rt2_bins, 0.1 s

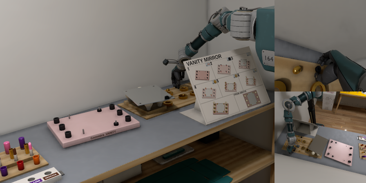R -135 -793 22, 0 0 -100, -39 -92 0, 31, tips 15 24 124, 24 71 125, 6 70 125, -10 40 66, -21 39 60. Base. Camera 1158 714 677, -53 -78 -32, -81 58 -7

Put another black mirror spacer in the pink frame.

0 128 128 128 128 128 128 176 128 129 128 129 127 128 128 126 129 128 128 128 128 128 128 128 128 128
